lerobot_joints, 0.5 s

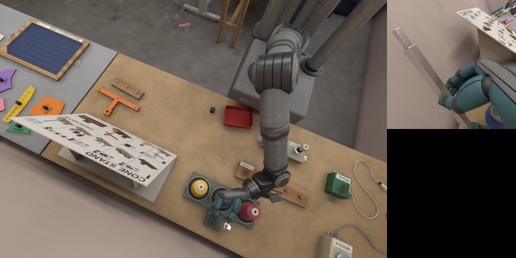R joints 11 58 34 103 45 -84 45, 619 19 146, 98 1 -22, 1 -100 2, 9, tips 14 27 104, 18 48 105, 4 49 105. Torso joints 575. Base. Camera 620 -101 761, -35 -10 -93, -40 91 5
{"j1.pos": 11.2, "j2.pos": 57.9, "j3.pos": 34.0, "j4.pos": 103.0, "j5.pos": 44.8, "j6.pos": -83.8, "j7.pos": 44.7, "grip.pos": 11, "thumb_x.pos": 13.6, "thumb_y.pos": 27.2, "thumb_z.pos": 104.1, "index_x.pos": 18.0, "index_y.pos": 48.5, "index_z.pos": 104.8, "middle_x.pos": 4.1, "middle_y.pos": 48.5, "middle_z.pos": 105.2, "t1.pos": 574.8, "forward.pos": 0.0, "left.pos": 0.0, "turn_left.pos": 0.0}

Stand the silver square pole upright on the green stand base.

{"j1.pos": 11.3, "j2.pos": 57.7, "j3.pos": 34.0, "j4.pos": 103.8, "j5.pos": 44.9, "j6.pos": -84.2, "j7.pos": 45.1, "grip.pos": 19, "thumb_x.pos": 13.0, "thumb_y.pos": 24.0, "thumb_z.pos": 104.4, "index_x.pos": 18.1, "index_y.pos": 51.3, "index_z.pos": 105.0, "middle_x.pos": 4.0, "middle_y.pos": 52.7, "middle_z.pos": 105.3, "t1.pos": 574.7, "forward.pos": 0.0, "left.pos": 0.0, "turn_left.pos": 0.0}
